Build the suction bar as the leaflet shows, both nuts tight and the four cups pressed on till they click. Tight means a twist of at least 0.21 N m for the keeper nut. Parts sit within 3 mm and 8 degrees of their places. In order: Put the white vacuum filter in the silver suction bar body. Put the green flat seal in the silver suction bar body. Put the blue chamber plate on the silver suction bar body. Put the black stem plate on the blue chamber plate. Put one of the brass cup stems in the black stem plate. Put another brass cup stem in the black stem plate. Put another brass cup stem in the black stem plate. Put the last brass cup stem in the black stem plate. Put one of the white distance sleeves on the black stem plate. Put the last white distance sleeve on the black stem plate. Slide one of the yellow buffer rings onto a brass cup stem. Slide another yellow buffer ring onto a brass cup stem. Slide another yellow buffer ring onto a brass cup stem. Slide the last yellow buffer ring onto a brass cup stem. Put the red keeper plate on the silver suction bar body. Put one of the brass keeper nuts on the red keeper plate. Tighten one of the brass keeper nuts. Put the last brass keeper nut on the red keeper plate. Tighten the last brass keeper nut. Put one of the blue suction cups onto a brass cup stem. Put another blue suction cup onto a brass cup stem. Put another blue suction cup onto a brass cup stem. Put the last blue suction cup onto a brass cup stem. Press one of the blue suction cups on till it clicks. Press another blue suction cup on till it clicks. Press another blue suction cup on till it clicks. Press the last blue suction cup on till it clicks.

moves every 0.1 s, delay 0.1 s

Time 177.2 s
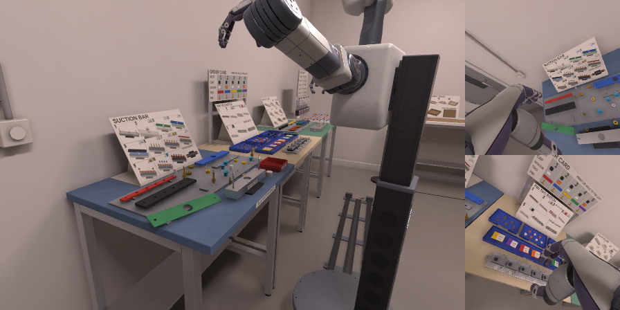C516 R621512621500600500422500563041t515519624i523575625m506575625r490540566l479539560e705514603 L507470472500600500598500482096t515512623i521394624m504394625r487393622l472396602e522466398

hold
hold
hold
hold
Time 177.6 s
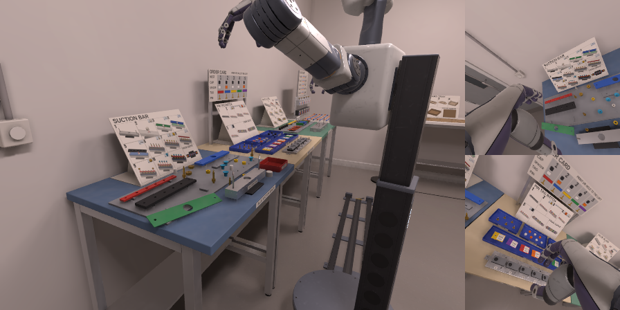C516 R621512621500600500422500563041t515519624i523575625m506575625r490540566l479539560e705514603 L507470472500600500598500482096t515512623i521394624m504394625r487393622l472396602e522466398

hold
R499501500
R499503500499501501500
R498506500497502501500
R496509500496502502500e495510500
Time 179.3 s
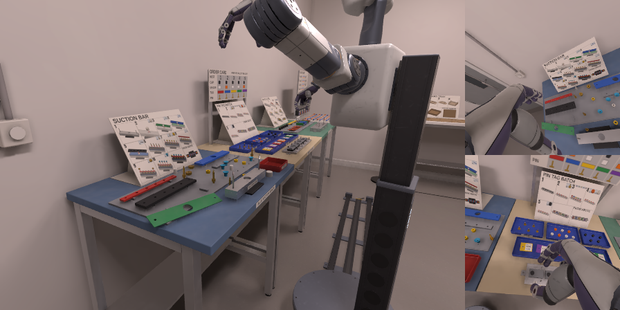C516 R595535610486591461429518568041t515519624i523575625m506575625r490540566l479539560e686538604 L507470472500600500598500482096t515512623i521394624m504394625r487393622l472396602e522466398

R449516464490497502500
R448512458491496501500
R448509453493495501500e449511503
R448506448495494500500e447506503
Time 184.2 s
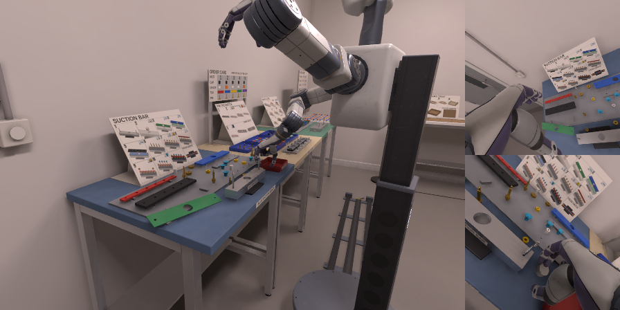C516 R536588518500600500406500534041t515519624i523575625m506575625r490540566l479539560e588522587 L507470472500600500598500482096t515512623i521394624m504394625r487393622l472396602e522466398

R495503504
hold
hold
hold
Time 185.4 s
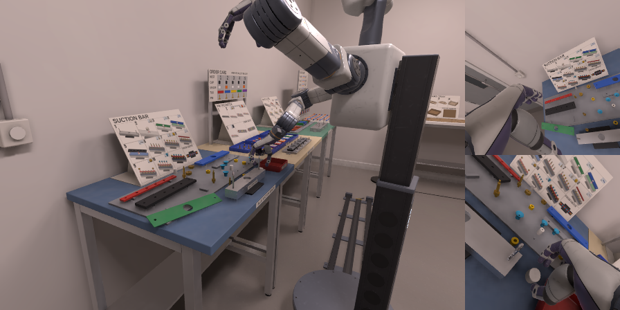C516 R533589525500600500406500533041t515519624i523575625m506575625r490540566l479539560e591522591 L507470472500600500598500482096t515512623i521394624m504394625r487393622l472396602e522466398

hold
R500505500
R500510500499500500500
R500514500e501506497
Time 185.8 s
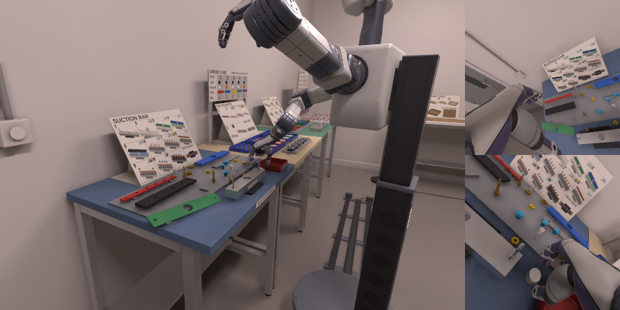C516 R533591525500600500406500533041t515519624i523575625m506575625r490540566l479539560e591522591 L507470472500600500598500482096t515512623i521394624m504394625r487393622l472396602e522466398

R500513500e500504497
R500508499
hold
hold
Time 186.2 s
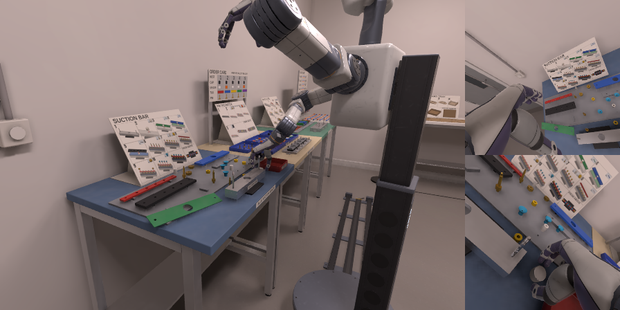C516 R532595525500600500406500533041t515519624i523575625m506575625r490540566l479539560e592524590 L507470472500600500598500482096t515512623i521394624m504394625r487393622l472396602e522466398

Rt500505500i500496500m500496500
hold
Rt500505500i500496500m500496500
Rt500504500i500496500m500496500
Rt500503500i500496500m500496500
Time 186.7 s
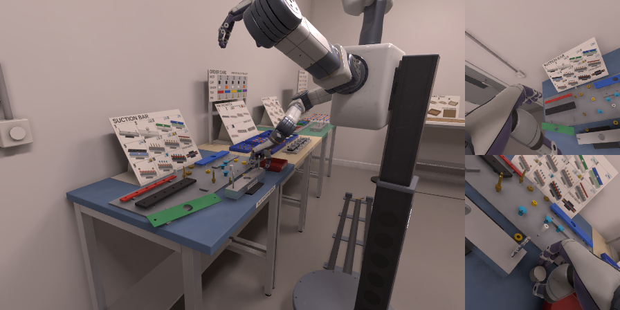C516 R532595525500600500406500533032t515524624i523571625m506571625r490540566l479539560e592524590 L507470472500600500598500482096t515512623i521394624m504394625r487393622l472396602e522466398

Rt500503500i500496500m500496500
Rt500503500i500496500m500496500
Rt500499500i500496500m500495500
Rt499500500i501500500m501500500
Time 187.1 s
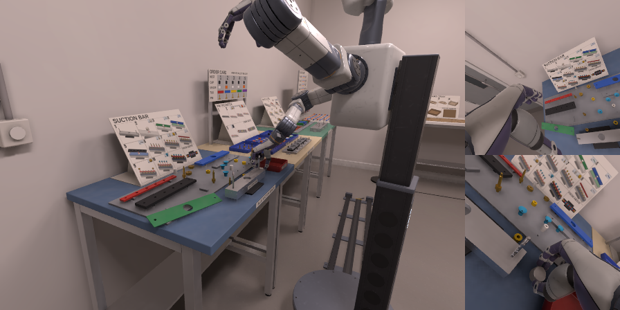C516 R532595525500600500406500533025t515526624i524566625m506567625r490540566l479539560e592524590 L507470472500600500598500482096t515512623i521394624m504394625r487393622l472396602e522466398

Rt500507498i500499499m500499499r500500499l500500499
R500501500t501514497i499496499m500497498r500500497l501500497
Rt502515496i499494498m500494497
Rt501513497m500493498r500500497l501501497
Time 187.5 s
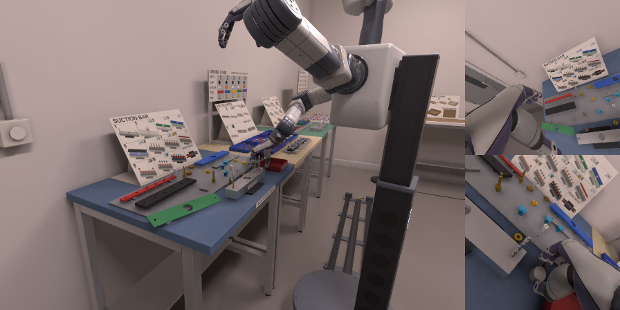C516 R532595525500600500406500533023t515528624i524566625m506567625r490540565l479539558e592524590 L507470472500600500598500482096t515512623i521394624m504394625r487393622l472396602e522466398

Ri499493498r500500497l501500497
Rr500500497
Rr500500497l500500498
R500500500r500500497l500500498
R500498500
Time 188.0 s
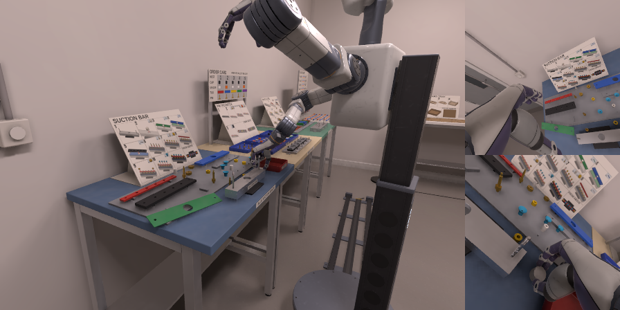C516 R532595525500600500406500534023t515528624i524565625m506566625r490540561l479539554e592524590 L507470472500600500598500482096t515512623i521394624m504394625r487393622l472396602e522466398

R500487500r500501497l500501498
R500474500
R500458500e496477507
R500447500e494470507
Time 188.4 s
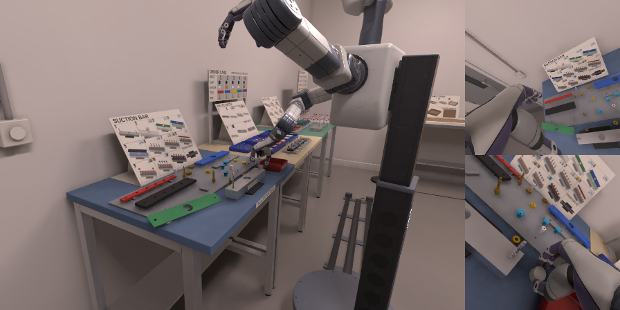C516 R532590525500600500406500534023t515528624i524565625m506566625r490541557l479540552e591522591 L507470472500600500598500482096t515512623i521394624m504394625r487393622l472396602e522466398

R499441500r500501499l500501499e494467506
R499442499e495469505
R498447496e493470500
R496457490500498500500r499502499
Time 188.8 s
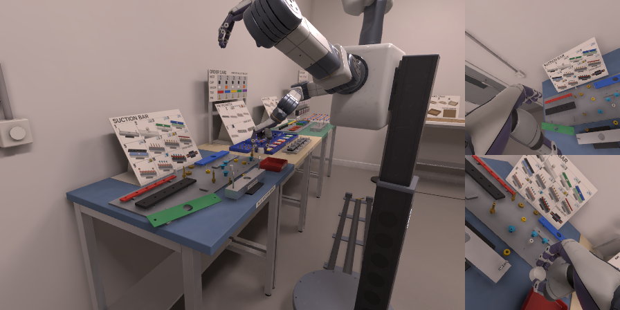C516 R532568525500600500406500534023t515528624i524565625m506566625r490541556l478541551e589509593 L507470472500600500598500482096t515512623i521394624m504394625r487393622l472396602e522466398

R491479477500492500500
R486504466500485500500
R483523458500481499500e485520475
R481530455500480500500e488538470
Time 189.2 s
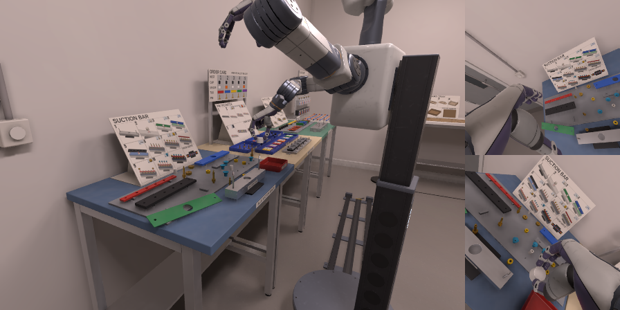C516 R529558517500600500403500524023t515528624i524565625m506566625r490543556l478542551e585504589 L507470472500600500598500482096t515512623i521394624m504394625r487393622l472396602e522466398

R481532453500481500500e493552466
R481533453499481501500e498558462
R481533454499481501500e502554460
R482532456500482501500e502543460
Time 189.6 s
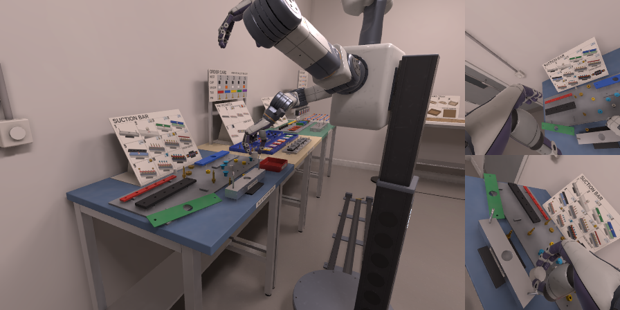C516 R522570499501600500400501497023t515528624i524565625m506566625r490543556l478542551e581522576 L506470472500600500598500482096t515512623i521394624m504394625r487393622l472396602e522466398

R486529464500485501500e502532466
R490523475500490501500e504524475
R494515487499495501500e504515486
R498506495499498501500e503507495
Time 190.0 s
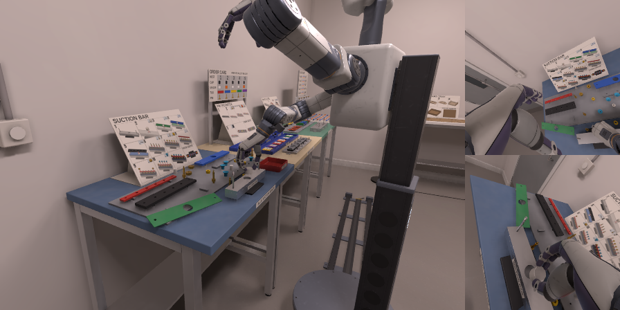C516 R517581484501600500403501476023t515528624i524565625m506566625r490543556l478542551e582536562 L506470471500600500598500482096t515512623i521394624m504394625r487393622l472396602e522466398

hold
hold
hold
R499502500501500501500
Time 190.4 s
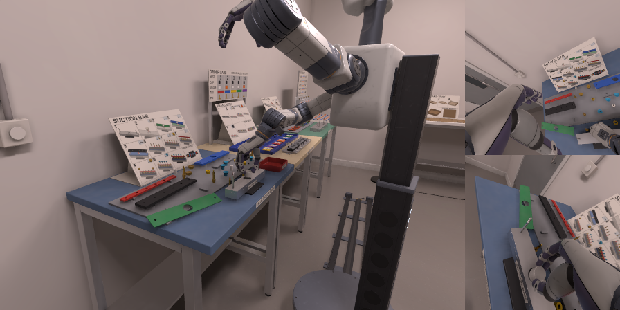C516 R516583483500600500403500475023t515528624i524565625m506566625r490543556l478542551e583537561 L507470472500600500598500482096t515512623i521394624m504394625r487393622l472396602e522466398

R498504500502500501500
R499507499
R499508499
R500508500
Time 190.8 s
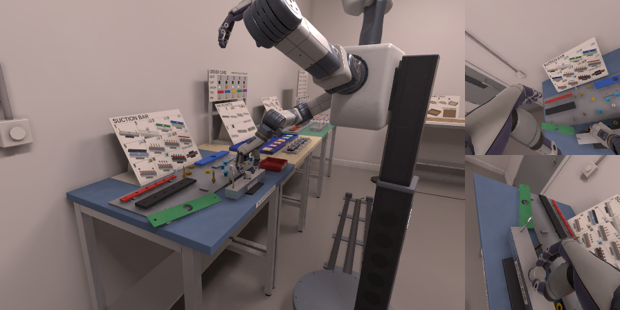C516 R516584482500600501403500475023t515528624i524565625m506566625r490543556l478542551e583538560 L507470472500600500598500482096t515512623i521394624m504394625r487393622l472396602e522466398

R500507500
R500505500
R500502500
hold
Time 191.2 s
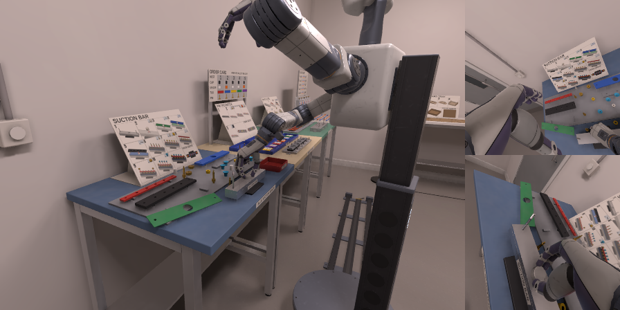C516 R516587482500600501403500475023t515528624i524565625m506566625r490543556l478542551e584539559 L507470472500600500598500482096t515512623i521394624m504394625r487393622l472396602e522466398

Rt502513497i499495499m499493497
hold
Rt501507499i500497500m500496499
Rt499500500i500499500m501500500
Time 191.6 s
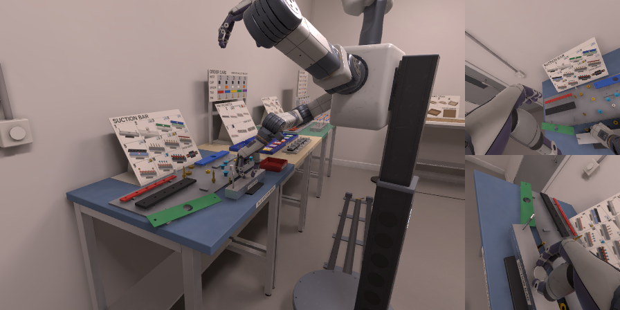C516 R516587482499600501403500475023t516528624i524566625m506566625r490543556l478542551e584539559 L507470472500600500598500482096t515512623i521394624m504394625r487393622l472396602e522466398

Rt499498500i500502500m501503501
Rt499496500i500504500m500504500
Rt500494500i500507500m500507500r500499502l500499501
Rt500494500r501496503l501497503
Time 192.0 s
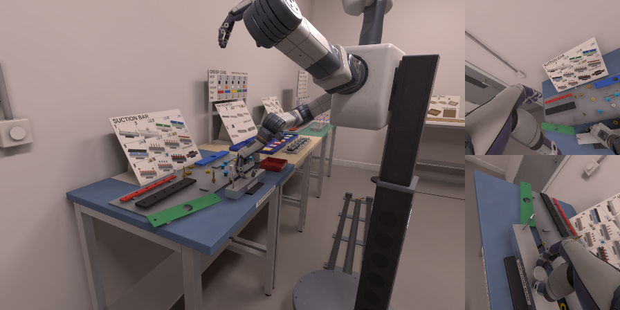C516 R516587482499600501403500475028t515525624i524568625m506569626r490543556l478542551e584539559 L507470472500600500598500482096t515512623i521394624m504394625r487393622l472396602e522466398

Rt500496500r500499505l501498505
Rm500501500r500499504
Rr500501505l500500502
Rl500500502
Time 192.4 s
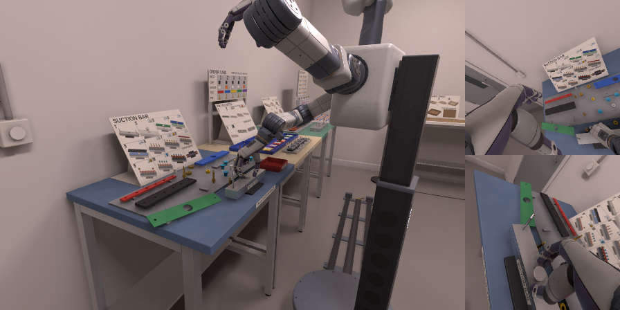C516 R516587482499600501403500475039t515520624i524573625m506574625r490541561l479539555e584539559 L507470472500600500598500482096t515512623i521394624m504394625r487393622l472396602e522466398

Rr500500503
Rr500500502l500500502
hold
Rr500499501l501500502
Rr500499501
R500498500
R500490500
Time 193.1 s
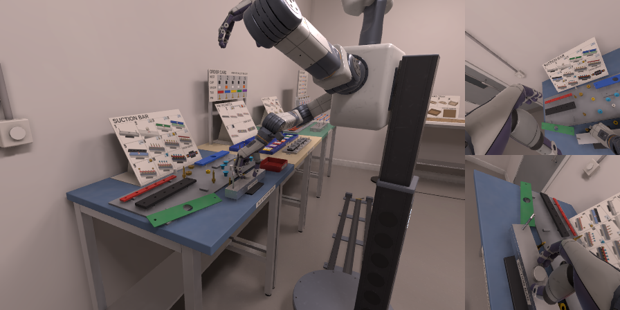C516 R516587482499600501403500475039t515519624i524573625m506574625r490540566l479539559e584539559 L507470472500600500598500482096t515512623i521394624m504394625r487393622l472396602e522466398

R500479500
R500467500
R500460500
R500461500e490481503
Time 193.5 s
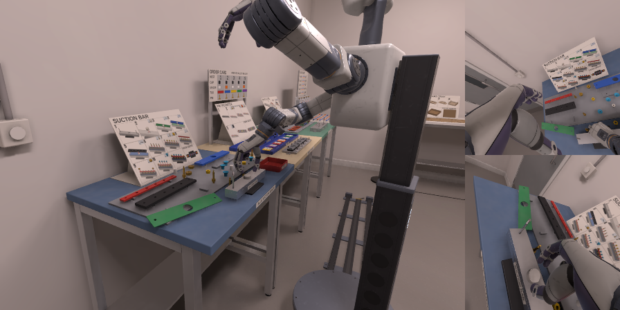C516 R516580483499600501403500475039t515519624i524573625m506574625r490540566l479539559e582536560 L507470472500600500598500482096t515512623i521394624m504394625r487393622l472396602e522466398

R500470499
R500483499
hold
hold
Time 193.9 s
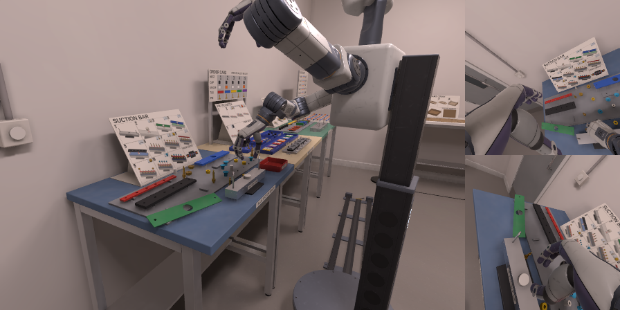C516 R516567482499600501403500475039t515519624i524573625m506574625r490540566l479539559e579531561 L507470472500600500598500482096t515512623i521394624m504394625r487393622l472396602e522466398

hold
B499502500
B498508500
R500500500 B497518500
B495528500
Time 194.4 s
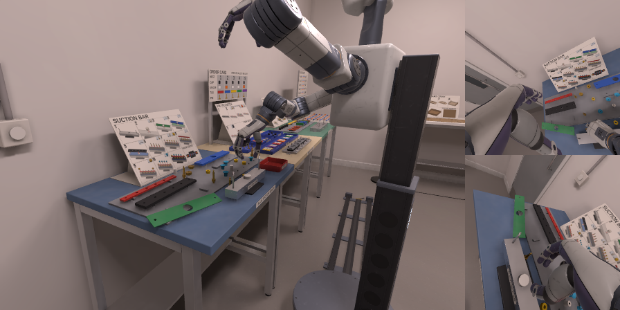C516 R515567482499600501403500475039t515519624i524573625m506574625r490540566l479539559e579531560 L507469471500600500598500482096t515512623i521394624m504394625r487393622l472396602e521466397

B493537500
B491545500
B490551500
B489558500
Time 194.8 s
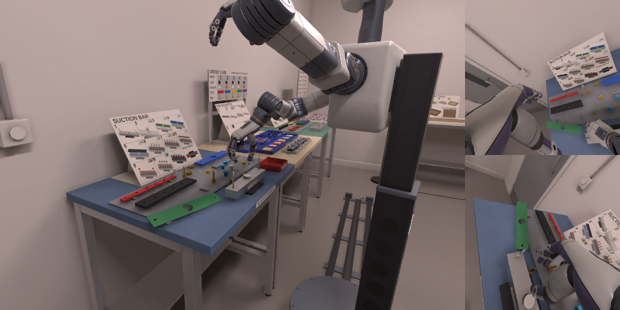C516 R508567469499600501403500475039t515519624i524573625m506574625r490540566l479539559e572531547 L499470458500600500598500482096t515512623i521394624m504394625r487393622l472396602e514466384

B488563500
B487567500
B486569500
B486571500
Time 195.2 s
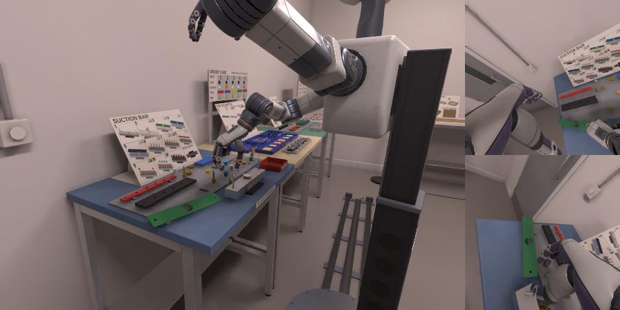C516 R496567446499600501403500475039t515519624i524573625m506574625r490540566l479539559e560531524 L487470435500600500598500482096t515512623i521394624m504394625r487393622l472396602e502466361

B487571500
B487570499
B487567499
B487563500
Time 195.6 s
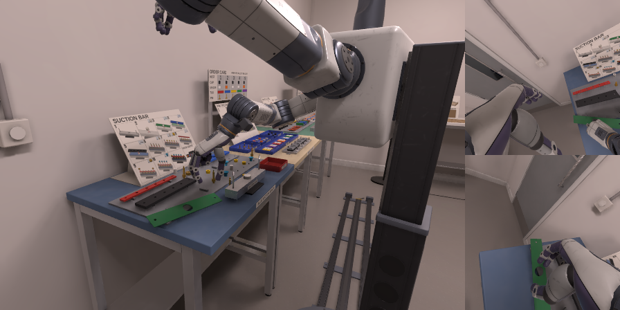C516 R482567419500600501403500475039t515519624i524573625m506574625r490540566l479539559e546531498 L473470408500600500598500482096t515512623i521394624m504394625r487393622l472396602e488466335

B488557500
B490550500
B492544500
B493536500
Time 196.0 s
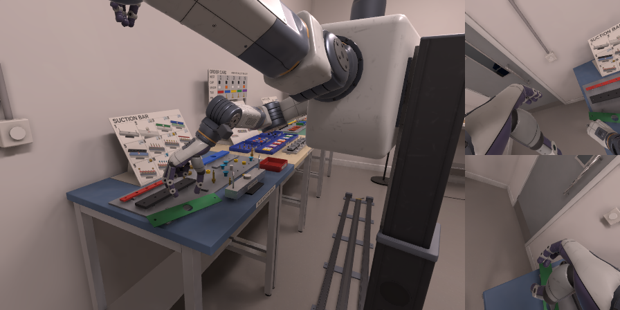C516 R470567397500600501403500475039t515519624i524573625m506574625r490540566l479539559e534530476 L461470386500600500598500482096t515512623i521394624m504394625r487393622l472396602e476466313

B495527500
B497517500
hold
hold
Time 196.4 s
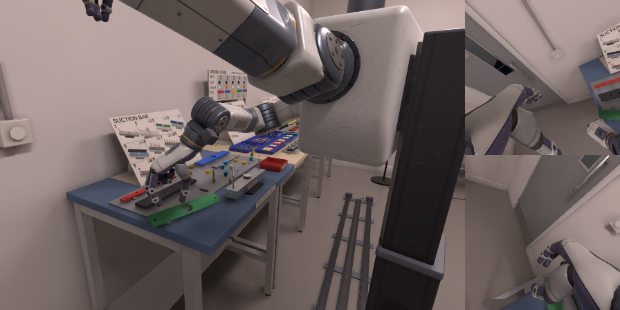C516 R464568386500600502403500475039t515519624i524573625m506574625r490540566l479539559e528530465 L455470375500600501598500482096t515512623i521394624m504394625r487393622l472396602e470466302

hold
hold
hold
hold
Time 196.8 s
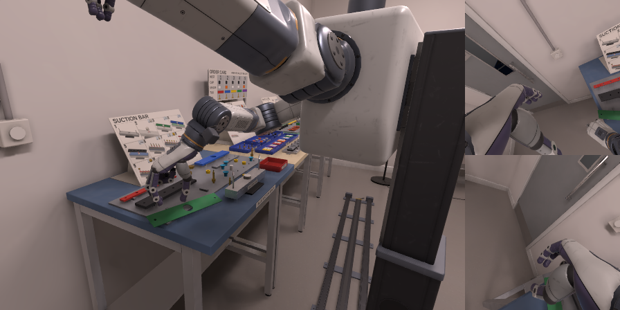C516 R464567387499600501403500475039t515519624i524573625m506574625r490540566l479539559e528531465 L456469376500600500598500482096t515512623i521394624m504394625r487393622l472396602e470466302

hold
hold
hold
R500496505500503501500t500490500i500511500m500510500
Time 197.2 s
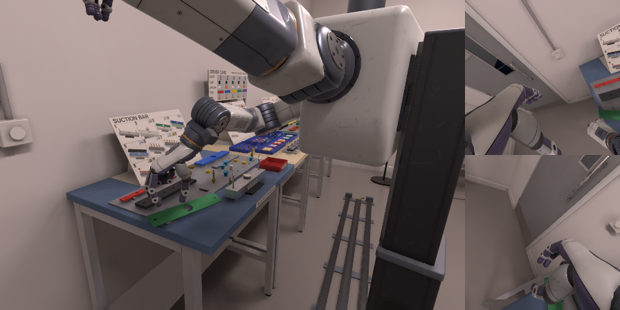C516 R464567386499600501403500475039t515519624i524573625m506574625r490540566l479539559e528531465 L455470375500600500598500482096t515512623i521394624m504394625r487393622l472396602e470466302

R500494509500506502500
R501500517500511504500t500492500i500508500
R502508524501516505500
R503514529501518505500
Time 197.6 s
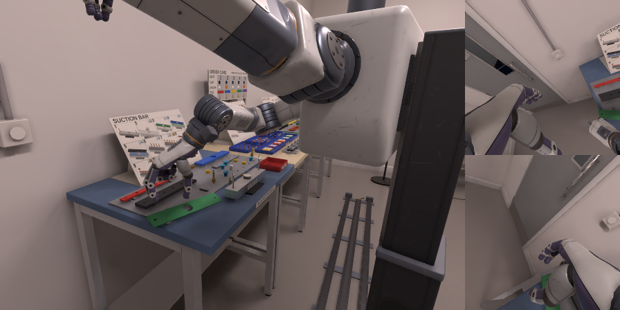C516 R464566390497600501402497482058t515511624i524583625m506583626r490540566l479539559e529531467 L455470375500600500598500482096t515512623i521394624m504394625r487393622l472396602e470466302

R503514527501518505500
R502514528501518506500
R502514527501518506500
R502514527501518506500e510510507
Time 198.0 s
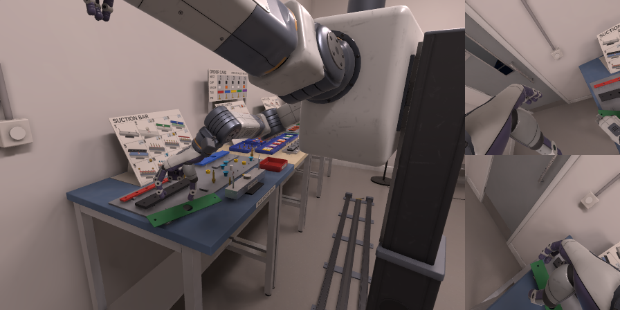C516 R465572402490599504401489508059t515510624i524583626m506584625r490540566l479539559e534537471 L455470376500600500598500482096t515512623i521394624m504394625r487393622l472396602e470466302

R502514527501519505500e509509505
R502513527501518505500
R502514527501518505500
R502515527501518506500
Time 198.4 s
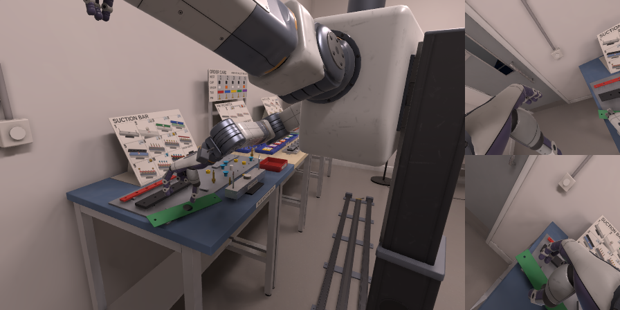C516 R465577413483598508407482532059t515510624i524583626m506584625r490540566l479539559e538541473 L455470376500600500598500482096t515512623i521394624m504394625r487393622l472396602e470466302

R501514527501518506500
R502514527501518506500
R502514526501518505500e507508500
R501516522501515504500
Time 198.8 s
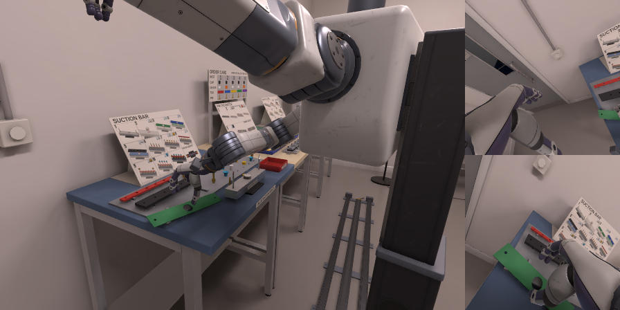C516 R465582424478597513420474554059t515510624i524583626m506584625r490540566l479539559e542546474 L455470376500600500598500482096t515512623i521394624m504394625r487393622l472396602e470466302

R500515516501511503500
R501511509500506502500
hold
hold
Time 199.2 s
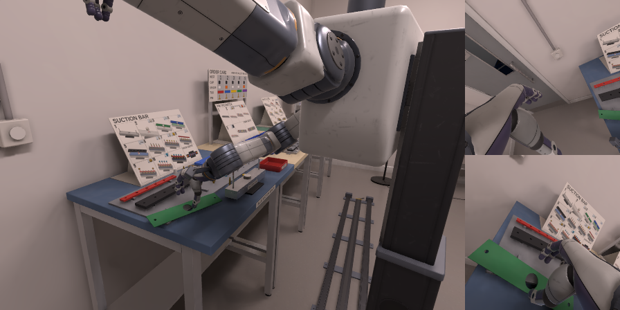C516 R465588431476595518431471567059t515510624i524583626m506584625r490540566l479539559e544548473 L455470376500600500598500482096t515512623i521394624m504394625r487393622l472396602e470466302

hold
R500505500501501500500
R500511501e505508494
R500514500e508512493
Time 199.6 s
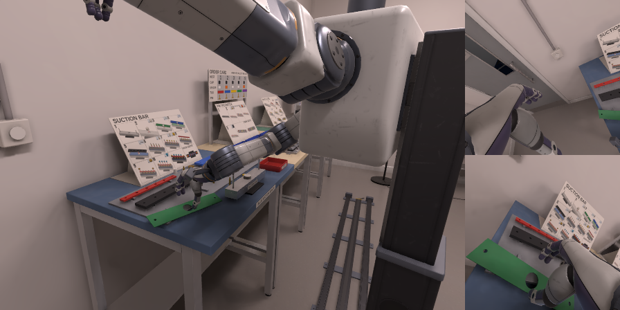C516 R465590431476595519432470567059t515510624i524583626m506584625r490540566l479539559e544549473 L455470376500600500598500482096t515512623i521394624m504394625r487393622l472396602e470466302

R500513500e508511494
R500512500
R500511500
R500508500
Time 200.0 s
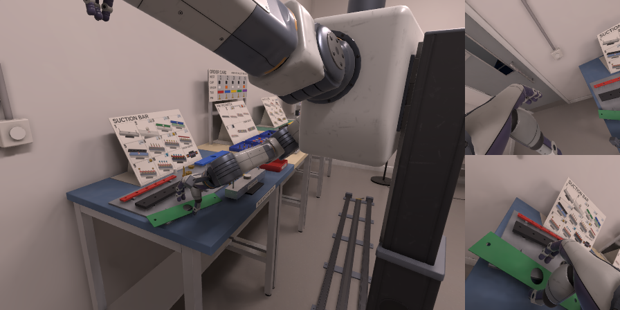C516 R465595432476595519432470567059t515510624i524583626m506584625r490540566l479539559e547553471 L455470376500600500598500482096t515512623i521394624m504394625r487393622l472396602e470466302

hold
hold
Rt500505500i500495500m500495500
hold
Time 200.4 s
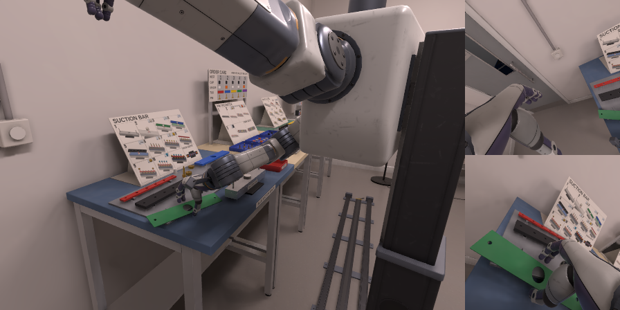C516 R466595431476595518432470567057t514511624i524583626m506584625r490540566l479539559e547553470 L455470375500600500598500482096t515512623i521394624m504394625r487393622l472396602e470466302

Ri500495500m500495500
Rt500504500i500495500m500495500
Rt500504500i500495500m500495500
Rt500499500i500499500m500495500
Rt500504500i499498500m500498499
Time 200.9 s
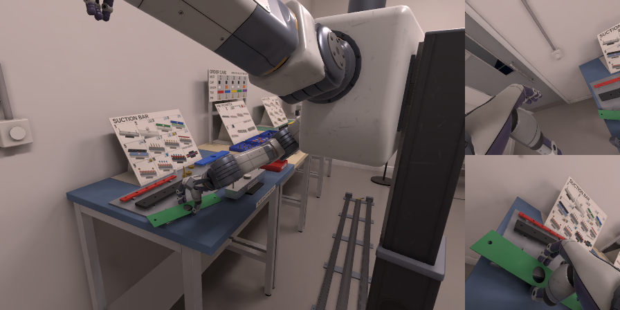C516 R465595431476595518432470567046t515515624i524577626m507576626r490540566l479539559e547553470 L455470376500600500598500482096t515512623i521394624m504394625r487393622l472396602e470466302

Rt501507499i499497499m500497498r500500498l500500499
Rm500498499r500500497l500500498
Rt501508499i500496499m500496499
Rr500501498l500501498
Rt500507500r500501498l500501498
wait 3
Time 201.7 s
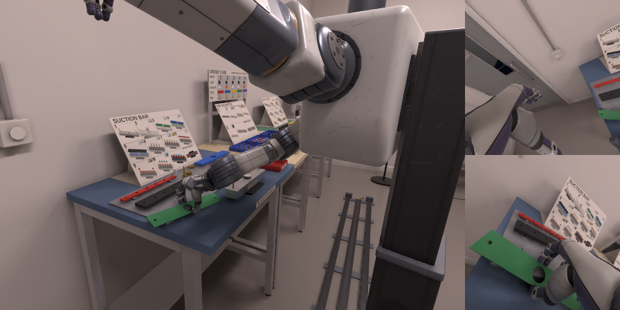C516 R465595431476595518432470567044t515517624i524576625m507576625r490541562l479540556e547553470 L455470375500600500598500482096t515512623i521394624m504394625r487393622l472396602e470466302

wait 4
R500491501
R502478503
R508465510499499499500t501506499i500496500m500496500
R518461518498497497500t501505499i500496500m500496500r500500499e506489529
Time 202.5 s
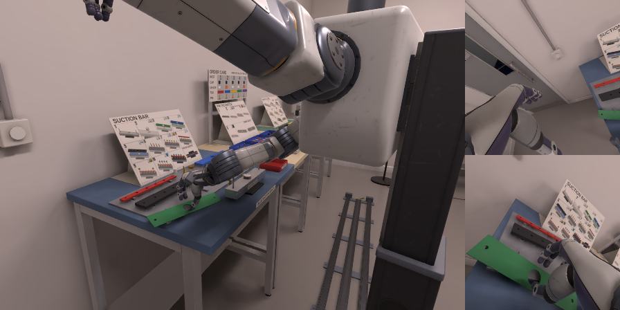C516 R466590432476595518432470567035t515523624i524573625m507573624r490541562l479540556e547552471 L455470376500600500598500482096t515512623i521394624m504394625r487393622l472396602e470466302

R526465527498496496500t500502501i500497501m500497501r500499505l500499504e514488538
R521479521499497497500t499501501i500497501m500496501
Rt499502501i500496501m500496501
Rt500504500i500494500m500495500
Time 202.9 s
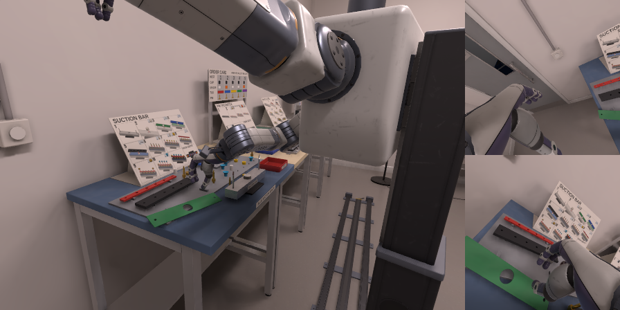C516 R474579440479597515428474565028t515525624i524569626m507568625r490540566l478539559e551549483 L455469376500600500598500482096t515512623i521394624m504394625r487393622l472396602e470466302

Rt500505500i500493500m500495500
R500500500t500505500i500493500m500495500
Rt500504500i500494500m500495500
Rt500505500i500493500m500494500
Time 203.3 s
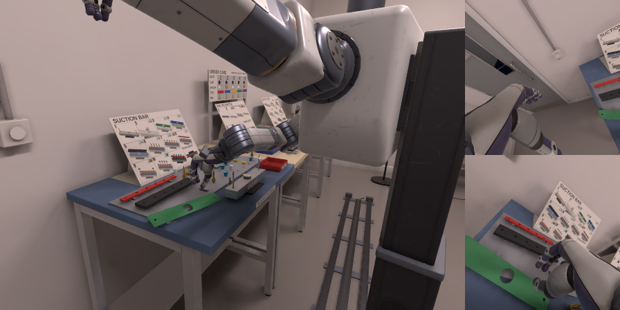C516 R474579440479597515428474565015t515531625i524561626m507562626r490540566l478539560e551549483 L455470375500600500598500482096t515512623i521394624m504394625r487393622l472396602e470466302

R500500500t500505500i500493500m500494500
Rt500505500i500493500m500494500
Rt500505500i500494499m500494500
R499500499t500494500i500507499m500508500
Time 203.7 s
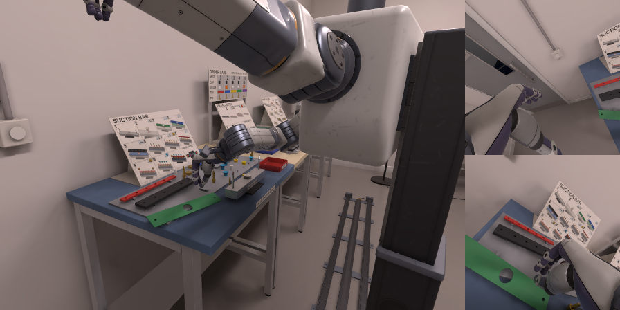C516 R474579440479597515428474565002t515537625i524553626m507555626r490540566l478539560e551549484 L455470376500600500598500482096t515512623i521394624m504394625r487393622l472396602e470466302

R495498496500500501500t500481500i500522500m500519500
R490499490501501502500t500473500i501530500m500525500
R482509482502502503500i500522500m500521500
R477521478502502503500i499513499
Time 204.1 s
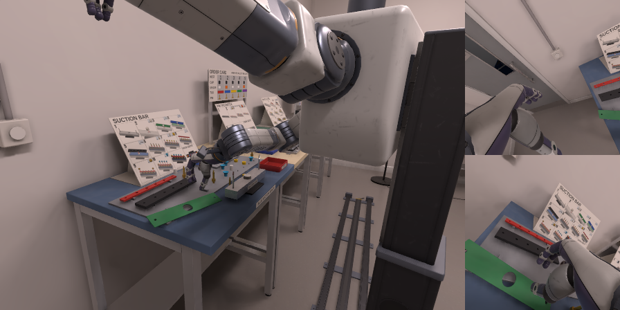C516 R471578438478596516429473565043t515517625i524576626m507575626r490540566l478539560e550549481 L455470376500600500598500482096t515512623i521394624m504394625r487393622l472396602e470466302

R481526482e490505477
R490524490501501501500i500502500e496504486
R497515497
hold
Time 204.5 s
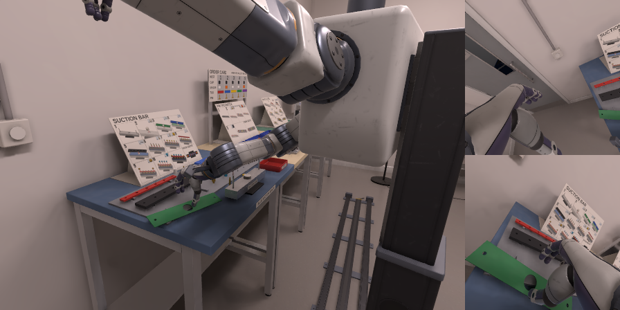C516 R465588431476595519431470566059t515510625i524584625m507583626r490540566l478539560e546551472 L455470375500600500598500482096t515512623i521394624m504394625r487393622l472396602e470466302

hold
hold
hold
R500505500
